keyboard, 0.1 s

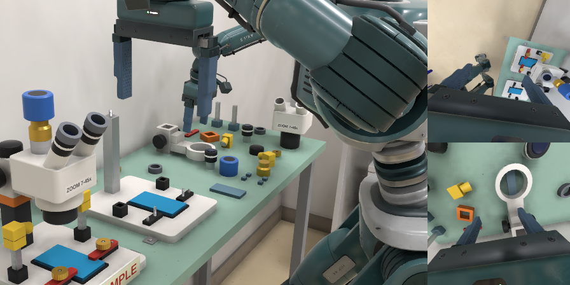R -29 479 1434, -11 99 5, -48 -1 -88, 80. L -56 189 668, -1 100 1, -87 -1 49, 110. Base. Camera 541, 2 35 94, 100 -4 0

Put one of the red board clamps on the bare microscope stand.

R> d1 f1 w22
